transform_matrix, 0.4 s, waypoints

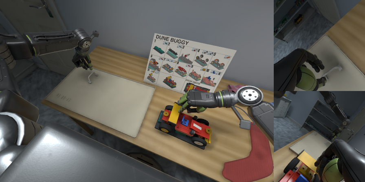R 371 -62 157, -15 40 -90, -13 90 42, 0, tips 21 44 80, 17 48 125, 6 43 75, -10 40 66, -22 39 60. L 474 505 116, -3 -20 -98, -8 -98 20, 18, tips 15 -30 124, 24 -63 126, 7 -64 125, -10 -40 66, -22 -39 60. Base. Head 22 55. Camera 90 30 625, 53 22 -82, 38 -93 0
right matrix: -0.980 -0.131 -0.151 0.371 -0.182 0.896 0.405 -0.062 0.082 0.424 -0.902 0.157; gripper: 0.000; thumb: 0.021 0.044 0.080; index: 0.017 0.048 0.125; middle: 0.006 0.043 0.075; ring: -0.010 0.040 0.066; little: -0.022 0.039 0.060
left matrix: 0.997 -0.077 -0.027 0.474 -0.081 -0.976 -0.201 0.505 -0.011 0.202 -0.979 0.116; gripper: 0.018; thumb: 0.015 -0.030 0.124; index: 0.024 -0.063 0.126; middle: 0.007 -0.064 0.125; ring: -0.010 -0.040 0.066; little: -0.022 -0.039 0.060
base: 0.000 0.000 0.000
head: 0.388 0.955

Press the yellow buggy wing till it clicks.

right matrix: -0.975 -0.141 -0.169 0.369 -0.200 0.892 0.405 -0.053 0.094 0.429 -0.898 0.151; middle: 0.006 0.044 0.075
left matrix: 1.000 -0.027 -0.010 0.476 -0.029 -0.979 -0.200 0.513 -0.004 0.200 -0.980 0.108; thumb: 0.015 -0.030 0.125; middle: 0.006 -0.064 0.126; little: -0.021 -0.039 0.060
